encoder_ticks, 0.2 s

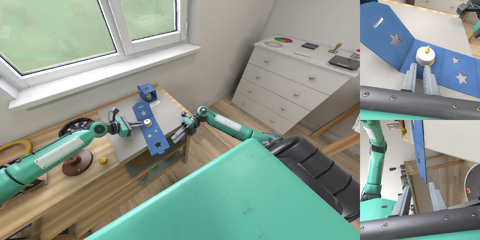R joints 7 47 -22 110 -59 74 -173, 411 -171 34, -20 95 -22, 6 -21 -97, 35. L joints 65 32 -87 94 102 -28 140, 599 -45 25, 13 -84 -52, -99 -16 1, 14. Torso joints 542. Base. Camera 121 -39 569, 56 -31 -77, -49 -87 0
2125,2585,1796,3298,1382,2889,80,35,2790,2417,1060,3122,3209,1726,3644,14,542,0,0,2048

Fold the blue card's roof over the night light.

2022,2448,1915,3277,1325,2910,84,29,2790,2414,1055,3118,3206,1724,3647,14,542,0,0,2048
